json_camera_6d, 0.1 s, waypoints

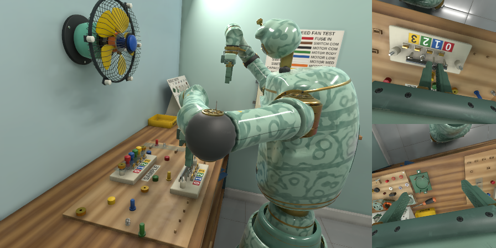R 207 -216 1090, -6 95 29, -26 27 -93, 110. L 10 124 743, -7 95 30, -27 27 -92, 10. Base. Camera 426, 6 -95 -30
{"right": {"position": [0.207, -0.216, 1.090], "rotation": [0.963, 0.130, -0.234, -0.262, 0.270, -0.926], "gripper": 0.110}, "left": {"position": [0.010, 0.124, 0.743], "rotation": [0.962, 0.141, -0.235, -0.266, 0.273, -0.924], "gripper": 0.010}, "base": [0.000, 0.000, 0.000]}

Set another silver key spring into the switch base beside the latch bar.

{"right": {"position": [0.207, -0.216, 1.091], "rotation": [0.963, 0.131, -0.234, -0.262, 0.270, -0.926], "gripper": 0.110}, "left": {"position": [0.011, 0.131, 0.746], "rotation": [0.959, 0.146, -0.242, -0.274, 0.273, -0.922], "gripper": 0.000}, "base": [0.000, 0.000, 0.000]}
